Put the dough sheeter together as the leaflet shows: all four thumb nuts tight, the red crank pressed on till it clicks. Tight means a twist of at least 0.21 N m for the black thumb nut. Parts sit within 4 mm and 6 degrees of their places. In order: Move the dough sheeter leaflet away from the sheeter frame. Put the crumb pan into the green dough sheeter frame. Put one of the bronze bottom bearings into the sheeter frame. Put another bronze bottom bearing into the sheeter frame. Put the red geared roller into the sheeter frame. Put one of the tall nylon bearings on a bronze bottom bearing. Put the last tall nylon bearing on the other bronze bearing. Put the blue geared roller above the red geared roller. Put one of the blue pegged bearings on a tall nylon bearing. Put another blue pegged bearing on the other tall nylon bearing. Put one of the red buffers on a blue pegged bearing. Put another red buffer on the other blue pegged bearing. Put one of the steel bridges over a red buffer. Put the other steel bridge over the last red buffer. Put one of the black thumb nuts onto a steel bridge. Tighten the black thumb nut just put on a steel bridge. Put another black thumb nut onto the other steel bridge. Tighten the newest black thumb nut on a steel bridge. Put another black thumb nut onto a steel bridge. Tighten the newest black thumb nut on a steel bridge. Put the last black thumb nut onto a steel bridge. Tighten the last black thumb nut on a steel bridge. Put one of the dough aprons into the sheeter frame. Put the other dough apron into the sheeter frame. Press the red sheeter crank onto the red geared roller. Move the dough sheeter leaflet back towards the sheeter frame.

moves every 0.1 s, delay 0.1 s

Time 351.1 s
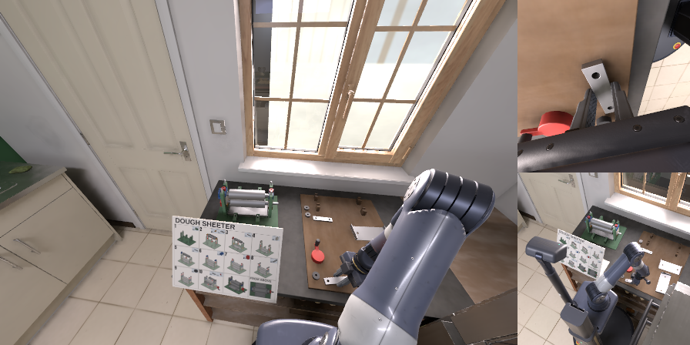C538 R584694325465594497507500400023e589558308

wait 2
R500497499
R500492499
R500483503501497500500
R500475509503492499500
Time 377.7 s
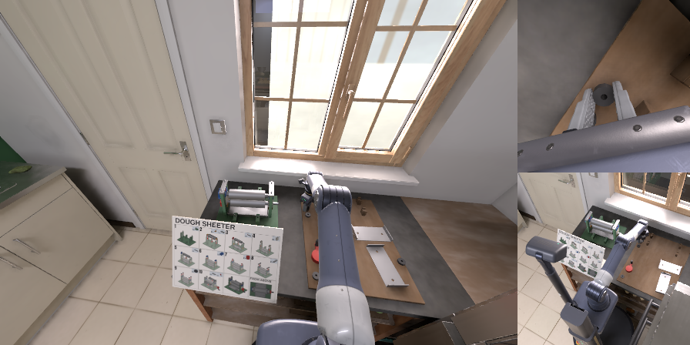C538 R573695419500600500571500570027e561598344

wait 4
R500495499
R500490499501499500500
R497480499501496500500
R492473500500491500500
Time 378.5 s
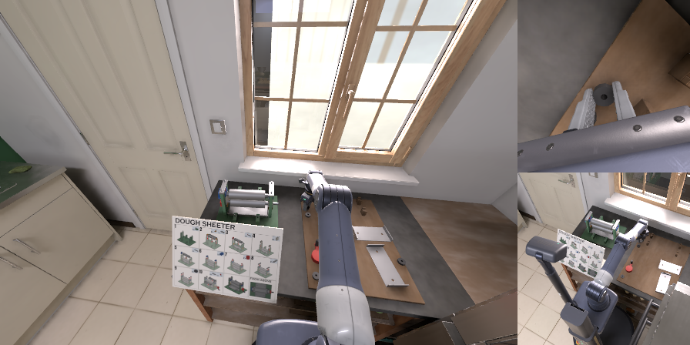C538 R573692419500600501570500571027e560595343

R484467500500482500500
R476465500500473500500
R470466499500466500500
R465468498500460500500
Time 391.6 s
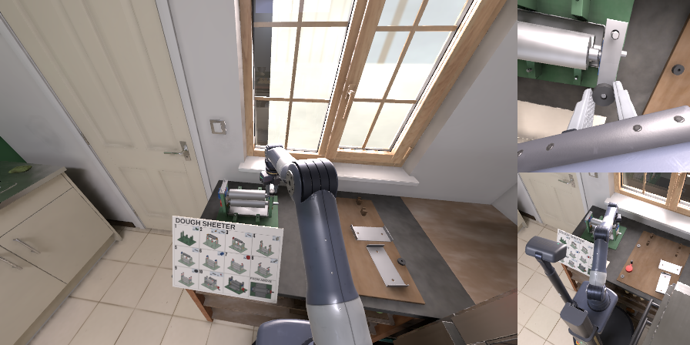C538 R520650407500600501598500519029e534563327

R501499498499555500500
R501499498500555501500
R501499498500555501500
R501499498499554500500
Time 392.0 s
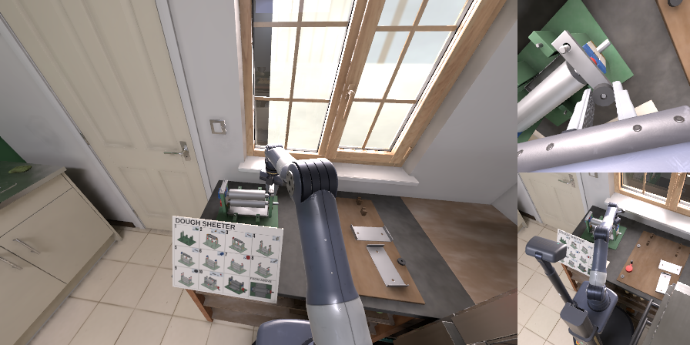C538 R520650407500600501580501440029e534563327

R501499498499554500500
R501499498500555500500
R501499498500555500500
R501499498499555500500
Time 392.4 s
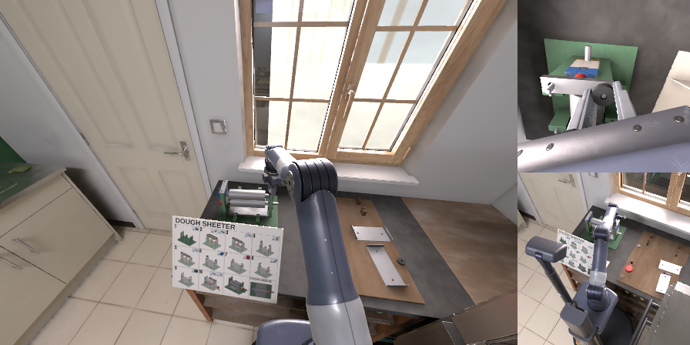C538 R520650407500600501511501401029e534563327

R501499498499555500500
R501499498500555500500
R501499498500554500500
R501499498499554500500
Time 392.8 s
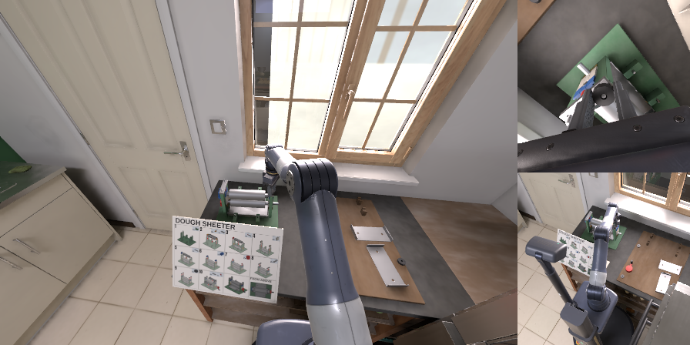C538 R520650407500600501434501425029e534563327

R501499498499550500500
R501499498500532500500
R501499498500511501500
hold
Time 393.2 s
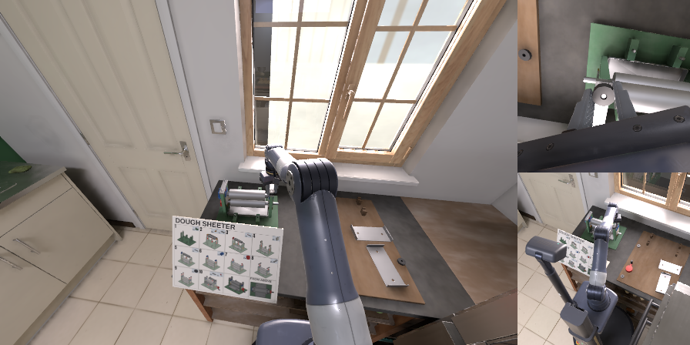C538 R520650407500600501407500464029e534563327

hold
R501499499499500500510
R501499498499500500508
R501499499
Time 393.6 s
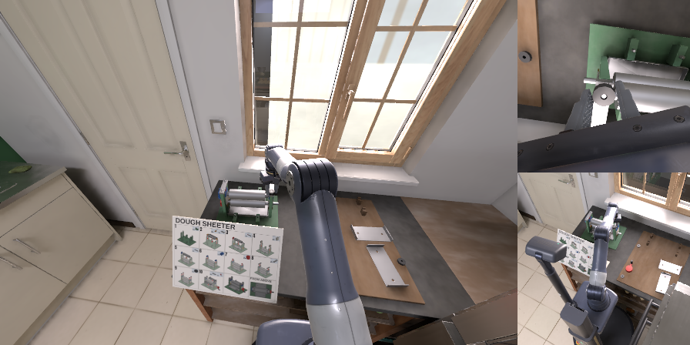C538 R520650407500600500406500465037e534563328

hold
R501499499501495500500
R501499499501475500500
R500499499500454500500
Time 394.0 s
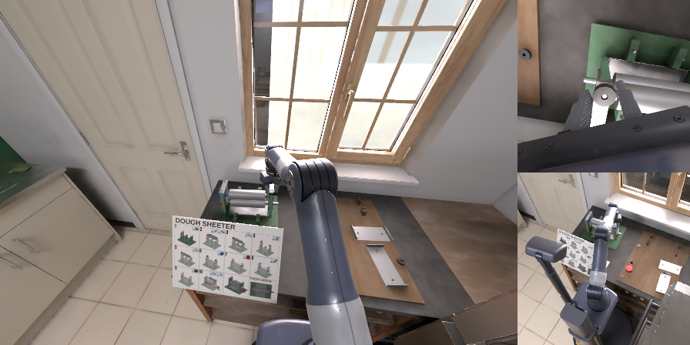C538 R520650407500600501414500450037e534563328

R500499499500444500500
R501499499500441500500
R501499498501440500500
R501499499500442501500
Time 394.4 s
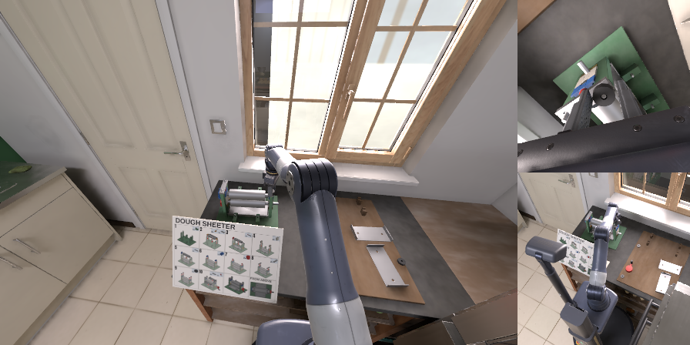C538 R520650407500600501482501402037e534563328

R501498499500442501500
R501499499501441500500
R501499498501441500500
R500499498500441500500
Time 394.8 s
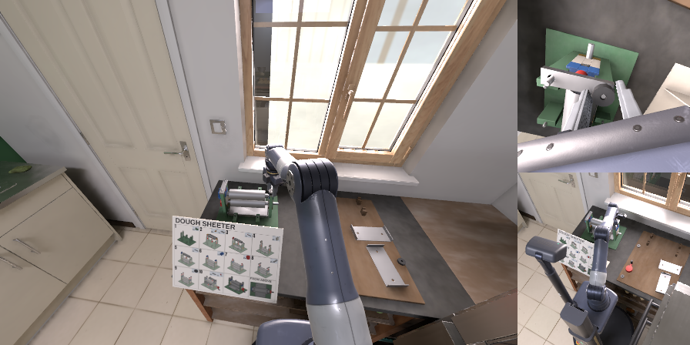C538 R520650407500600501565501424037e534563327

R501499499500441500500
R501499499500441500500
R501499499501442500500
R500499499501442500500
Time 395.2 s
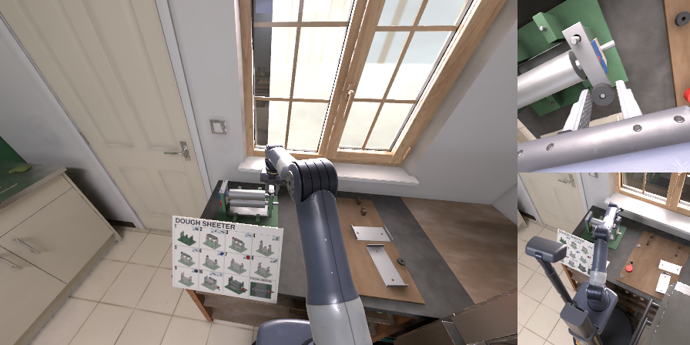C538 R520650407500600501600500502037e534563328

R500499499500441500500
R501499499500441500500
R501499499500442500500
R501499498501441500500
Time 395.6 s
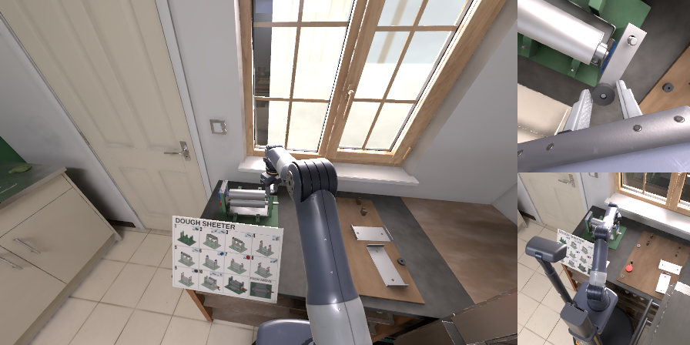C538 R520650407500600500561500579037e534563328

R500499499501442500500
R501499499500441500500
R501499499500441500500
R501499499501442500500
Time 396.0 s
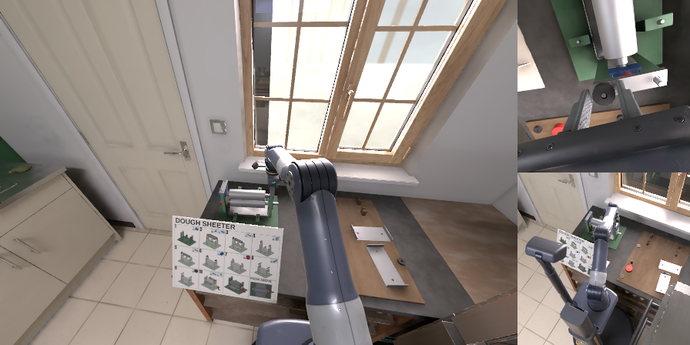C538 R520650407500600500478500598037e534563328

R501499499501441500500
R500499498500441500500
R500499499500442500500
R501499499500445501500
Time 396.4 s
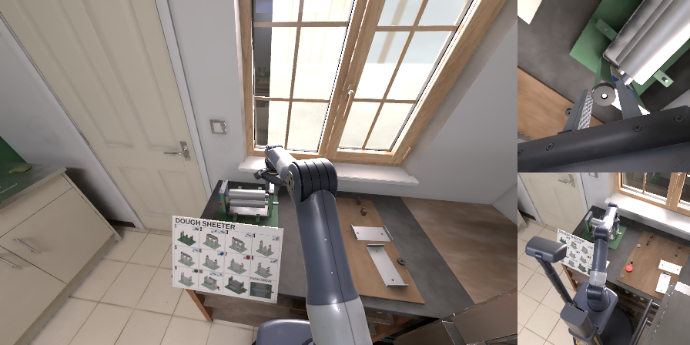C538 R520650407500600500410500544037e534563328

R501499499500466501500
hold
hold
R501499498501500500500
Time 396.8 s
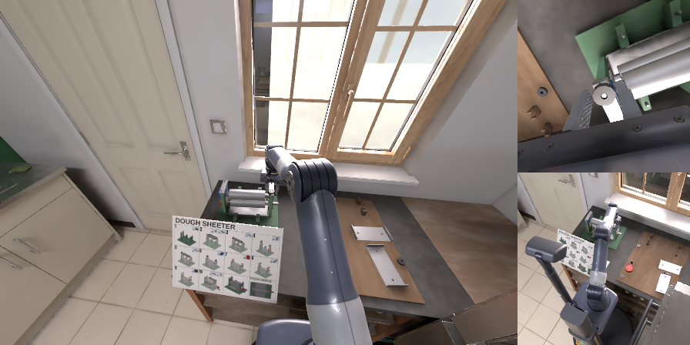C538 R520650407499600500401499516037e534563328

hold
hold
R501499499500500500486
hold
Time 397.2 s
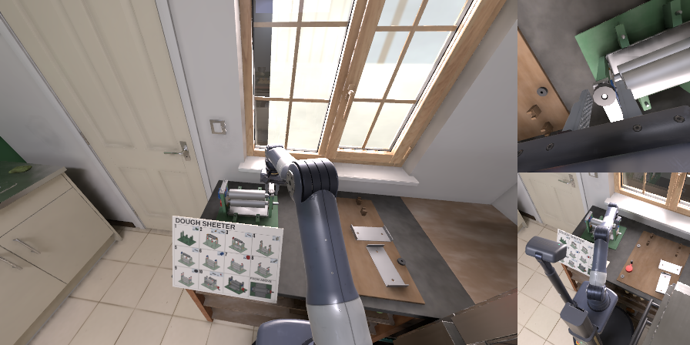C538 R520650407499600501401499515035e534563328

hold
hold
R501499499500504500500
R501499499500523500493
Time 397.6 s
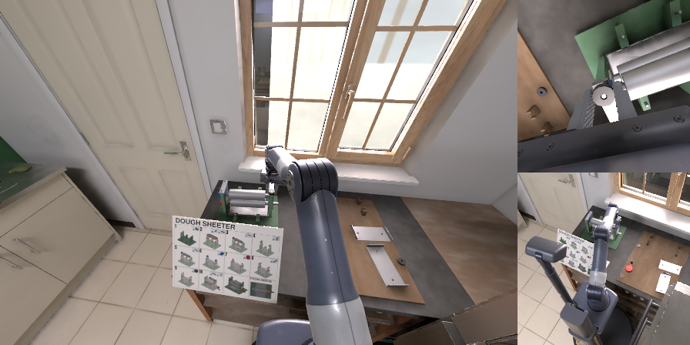C538 R520650407499600501402499518029e534563328

R501499499500543500504
R502499499499553500500
R502499499499555500500
R502499499499554500500
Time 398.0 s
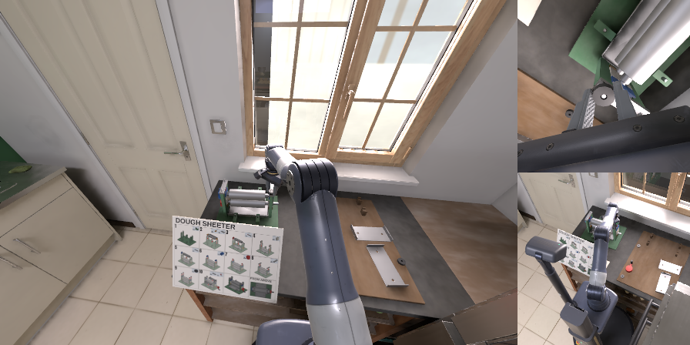C538 R520650407499600501438499578029e534563328

R502499499499554499500
R502499498499554499500
R502499498499555500500
R502499498499554500500
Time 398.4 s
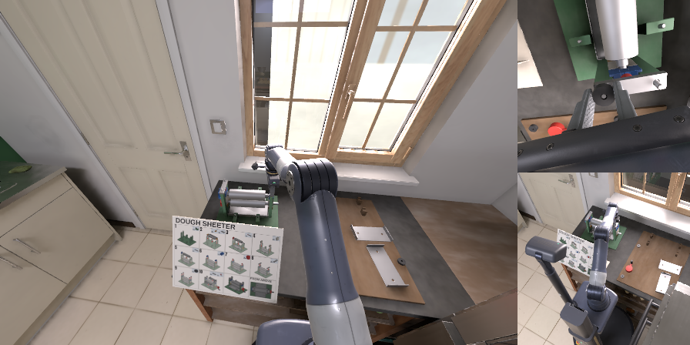C538 R520650407499600501515499599029e534563327

R502499498499555500500
R502499498499555500500
R502499498499555500500
R502499498499554500500
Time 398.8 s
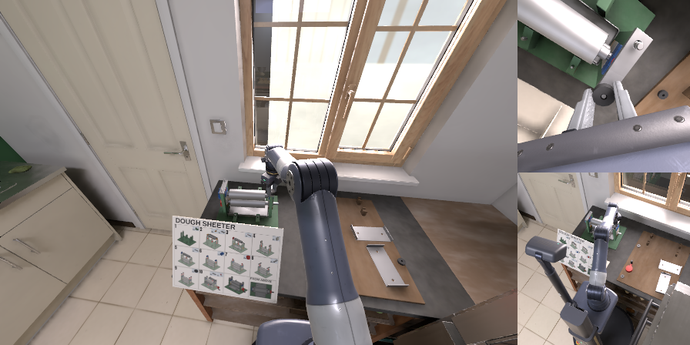C538 R520650407500600501583500556029e534563327

R502499498499555500500
R502499498499554500500
R501499498499554501500
R501499498500555501500
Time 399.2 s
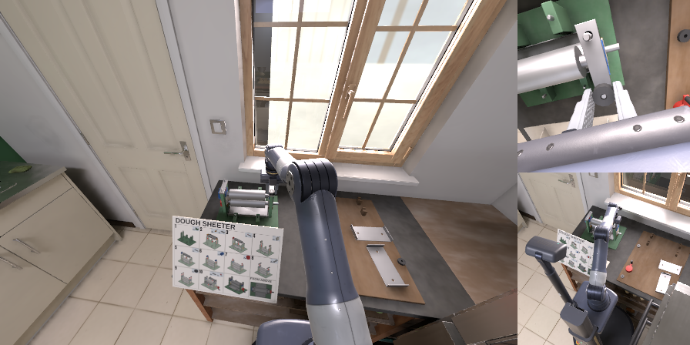C538 R520650407500600501598500478029e534563328

R501499498500555500500
R501499498499554500500
R501499498499554500500
R501499498500555500500
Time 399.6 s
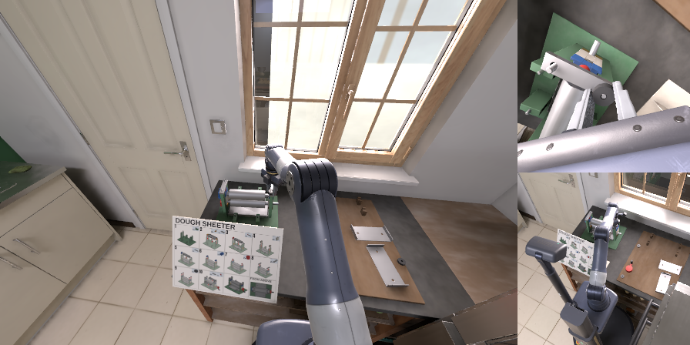C538 R520650407500600501550501413029e534563328

R501499498500555500500
R501499498499554500500
R501499498499554500500
R501499498499554500500
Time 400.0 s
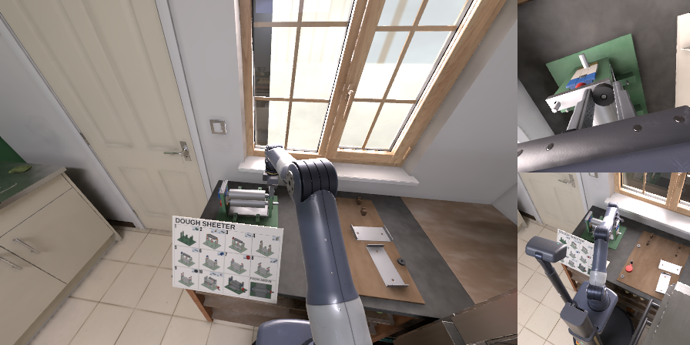C538 R520650407500600501470501405029e534563328

R501499498499554500500
R501499499500555500500
R501499499500551500500
R501499499500532500500
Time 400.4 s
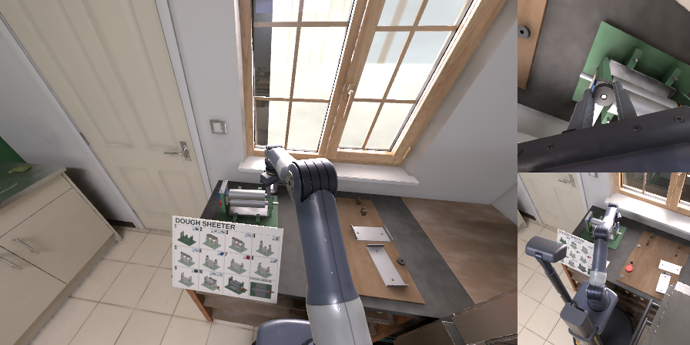C538 R520650407500600501411500455029e534563328

hold
hold
hold
R501499499500500501510
R501499499500500501508
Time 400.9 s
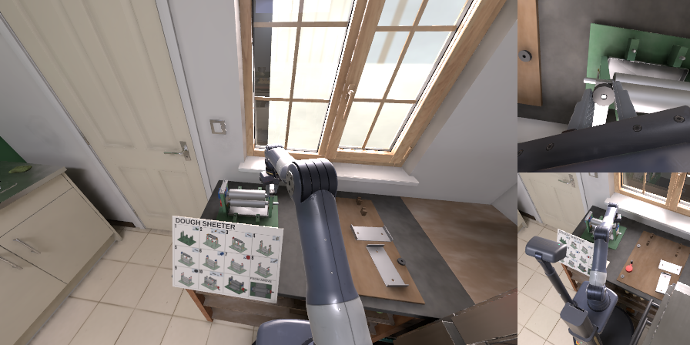C538 R520650407500600501407500464029e534563328

R501499499500500500500
hold
R501499498500487500500
R501499498500463500500
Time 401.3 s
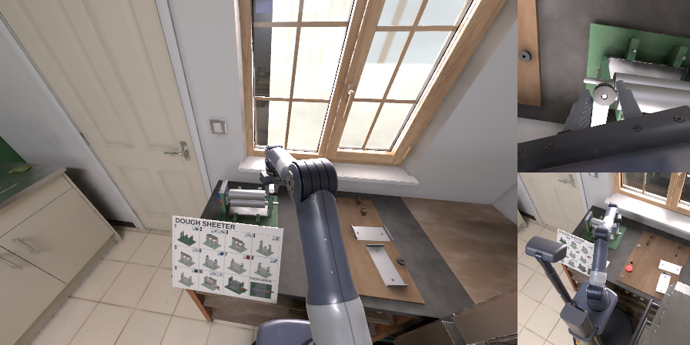C538 R520650407500600501408500462037e534563328

R501499499500447500500
R500499499501442500500
R500499499501441501500
R501499498500441500500
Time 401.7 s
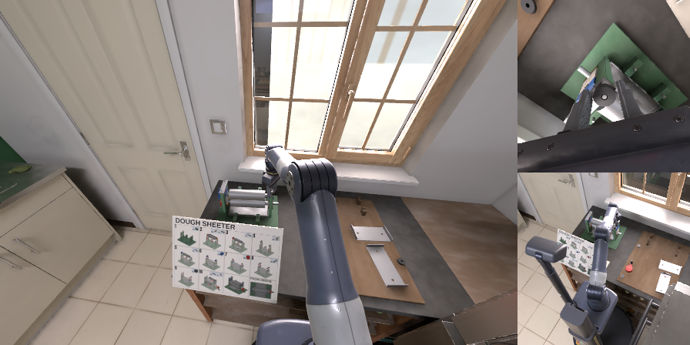C538 R520650407500600501461501408037e534563328

R501499499500441500500
R500499499500441500500
R501499499501441500500
R501499499501442500500
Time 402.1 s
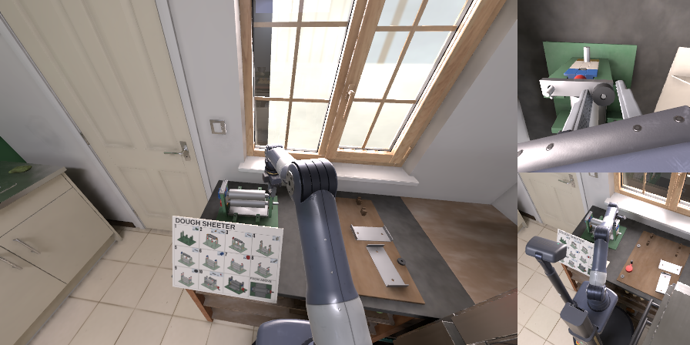C538 R520650407500600500547500412037e534563328

R501499499500441500500
R501499499500441500500
R501499498500442500500
R501499498500442500500
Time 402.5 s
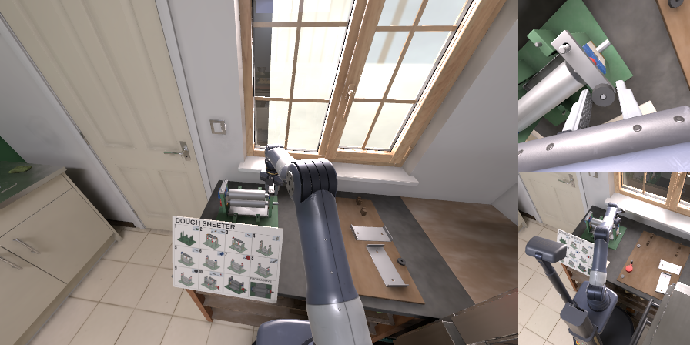C538 R520650407500600501598500481037e534563328

R500499499500441500500
R500499499500441501500
R501499499500442501500
R501499499501441500500
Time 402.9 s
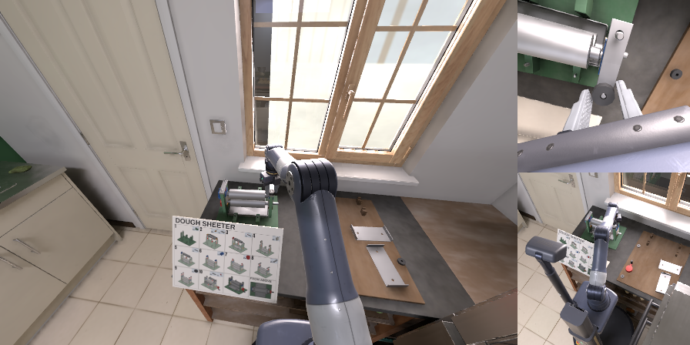C538 R520650407499600500577500563037e534563328

R501499499501441500500
R501499498501441500500
R501499499501441500500
R500499499501441500500
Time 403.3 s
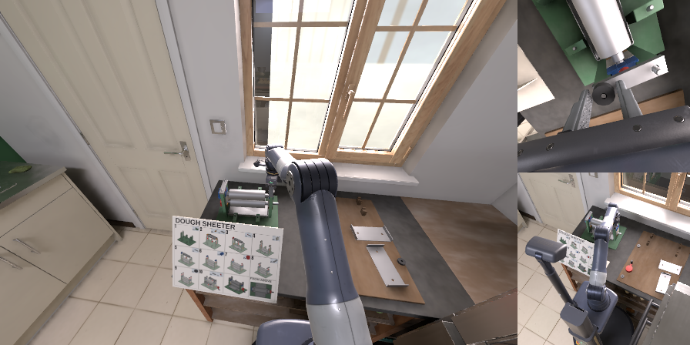C538 R520650407500600501499499600037e534563328

R500499499500442500500
R501499498500442500500
R501499499501441500500
R501499499501442500500
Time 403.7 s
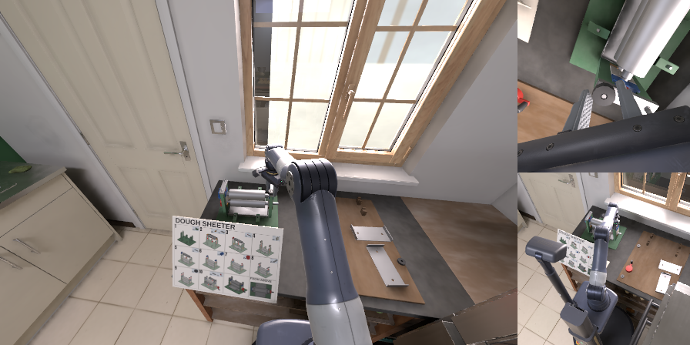C538 R520650407500600500422500563037e534563328

R501499499500455500500
R501499499500478500500
hold
hold
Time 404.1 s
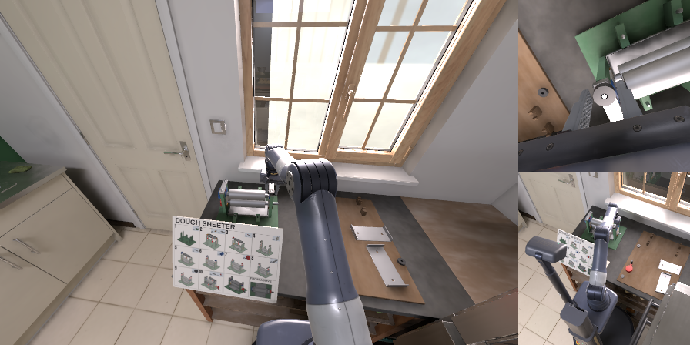C538 R520650407500600500401500515037e534563328

R500499498500500500485
hold
hold
hold
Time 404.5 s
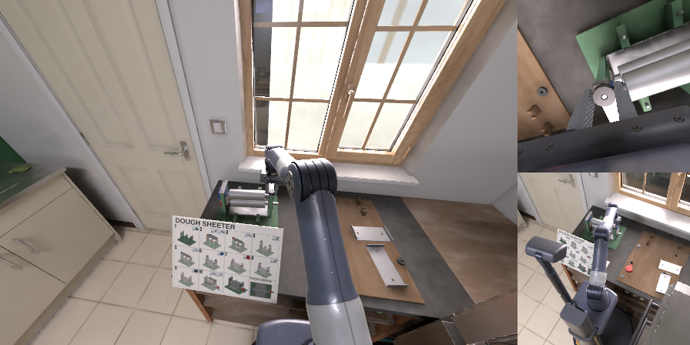C538 R520650407500600500401500515028e534563328

R501499499500504500500
R501499499500523500500
R501499499500544500500
R502499499500552500500
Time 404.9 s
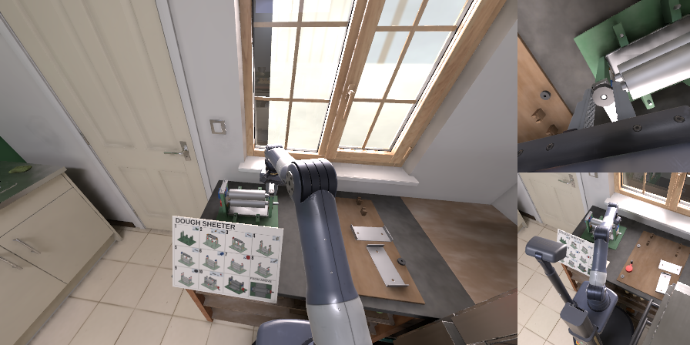C538 R520650407500600500407500538027e534563328

R502499499500554500500
R502499499500554500500
R502499499500555500500
R502499499499554500500
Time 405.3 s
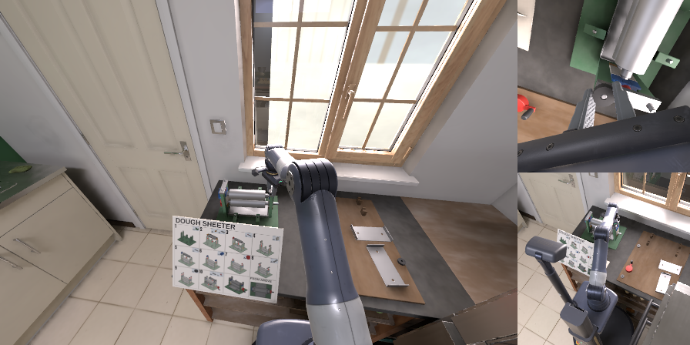C538 R520650407500600501464499593027e534563328

R502499498499555500500
R502499498499555500500
R502499498499554500500
R502499498499554500500
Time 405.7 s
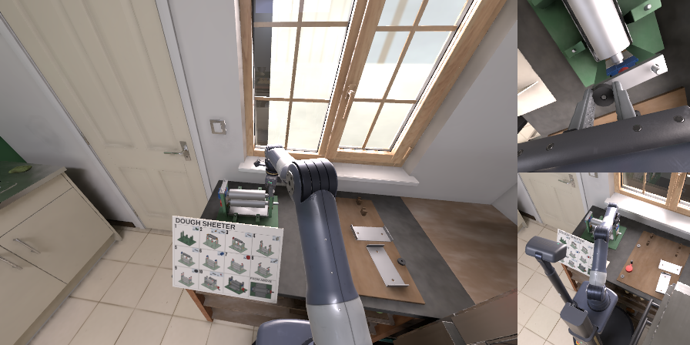C538 R520650407500600501544499590027e534563328

R502499498499554500500
R502499498499554500500
R502499498499555501500
R502499498499554501500
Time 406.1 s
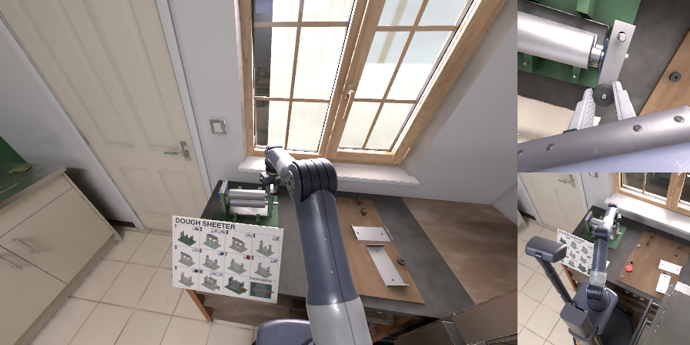C538 R520651407500600501596500529027e534563328

R502499498499554500500
R501499498499555500500
R501499498499555500500
R501499498499555500500
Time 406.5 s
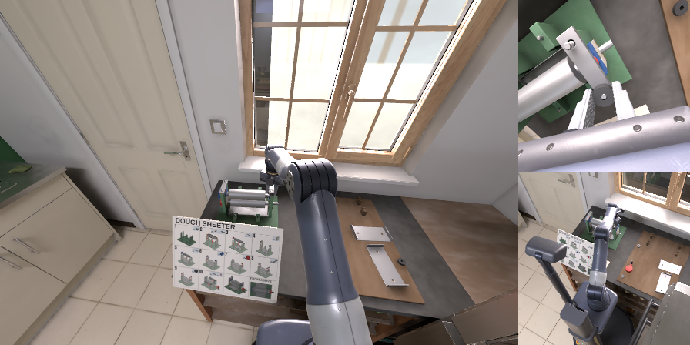C538 R520651407500600501586501449027e534563328

R501499498500554500500
R501499498500554500500
R501499498499554500500
R501499498499555500500
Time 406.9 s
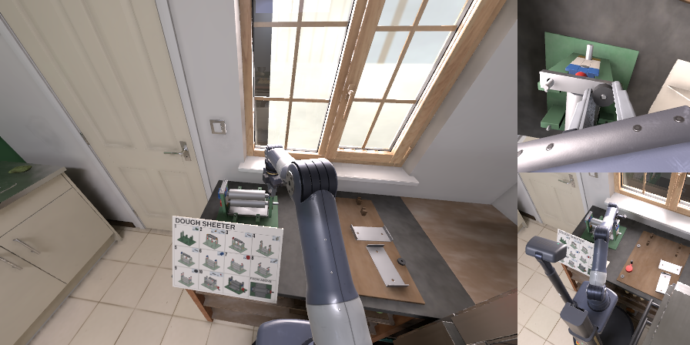C538 R520651407500600501522501402027e534563328

R501499498500555500500
R501499498500554500500
R501499498499555500500
R501499499499555501500
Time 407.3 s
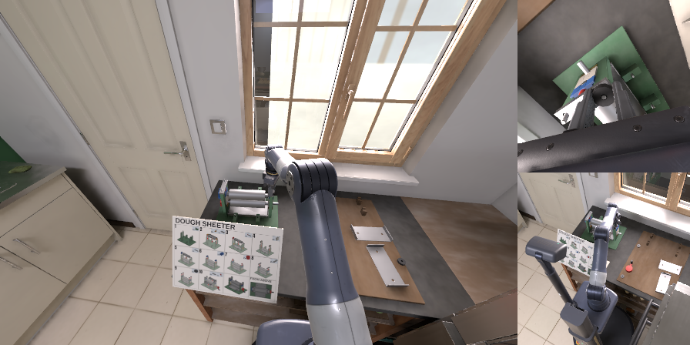C538 R520651407500600501443501418027e534563328

R501499499500551500500
R501499499500531500500
R501499499500512500500
hold
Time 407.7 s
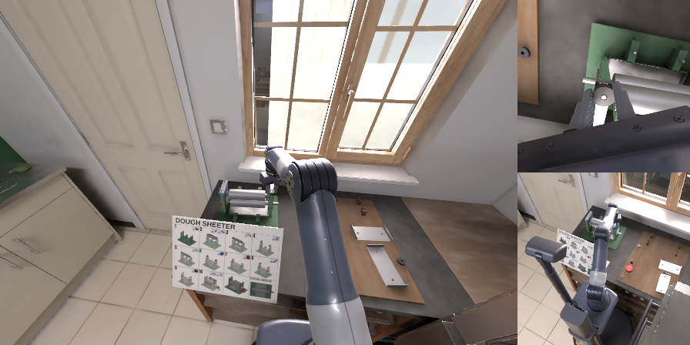C538 R520651407500600501407500463027e534563328

hold
R501499499500500500510
hold
hold
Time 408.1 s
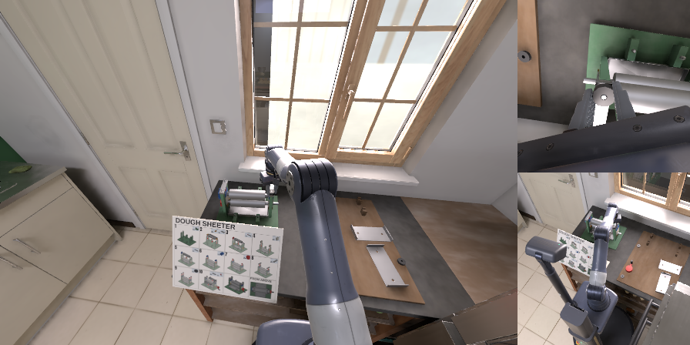C538 R520651407500600501407500464032e534563328

hold
R501499499500496500500
R501499499500476500500
R501499498500455500500
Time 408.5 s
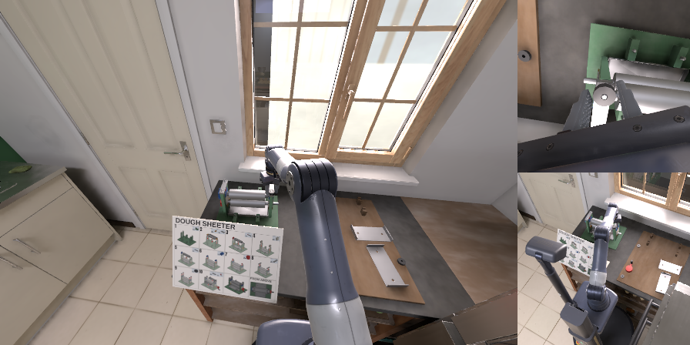C538 R520651407500600501410500457037e534563328

R500499498500447500500
R500499499500445501500
R501499499501445501500
R501499499501444500500
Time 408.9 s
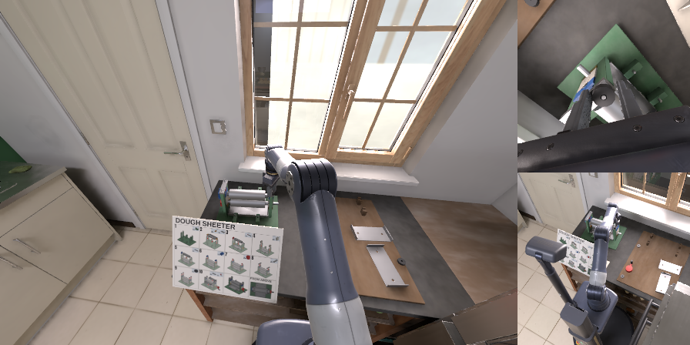C538 R520651407500600500467500406037e534563328

R501499499500444500500
R500499499500444500500
R501499498501445500500
R501499498501445500500
